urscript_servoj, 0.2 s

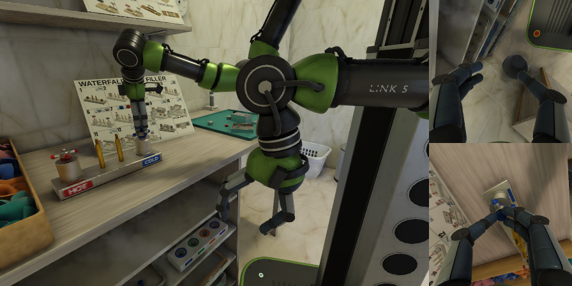R joints -26 20 90 -39 -98 -111, 573 -53 128, 1 1 -100, -61 79 0, 8, tips 0 -14 145, 12 11 146, -12 12 146. L joints 0 -44 136 0 -110 0, 209 221 52, 38 0 -93, -93 0 -38, 60, tips 0 39 145, 12 -38 146, -12 -38 146. Torso joints 688. Base. Camera 193 521 314, 21 -91 -36, -98 -22 -2
servoj([-0.4598, 0.3534, 1.5629, -0.6840, -1.7045, -1.9377]) # right
rq_move(239) # right
set_thumb([0.000, -0.014, 0.145]) # right
set_index([0.012, 0.011, 0.146]) # right
set_middle([-0.012, 0.012, 0.146]) # right
servoj([0.0043, -0.7669, 2.3666, 0.0005, -1.9124, -0.0087]) # left
rq_move(134) # left
set_thumb([0.000, 0.039, 0.145]) # left
set_index([0.012, -0.038, 0.146]) # left
set_middle([-0.012, -0.038, 0.146]) # left
set_torso([0.688])
set_base([0.000, 0.000, 0.0000])

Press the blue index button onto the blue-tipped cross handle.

servoj([-0.4604, 0.3537, 1.5628, -0.6847, -1.7061, -1.9384]) # right
rq_move(255) # right
set_thumb([0.000, -0.007, 0.143]) # right
set_index([0.012, 0.007, 0.145]) # right
set_middle([-0.012, 0.006, 0.145]) # right
servoj([0.0027, -0.7658, 2.3675, 0.0002, -1.9147, -0.0070]) # left
rq_move(133) # left
set_index([0.012, -0.039, 0.147]) # left
set_middle([-0.012, -0.039, 0.147]) # left
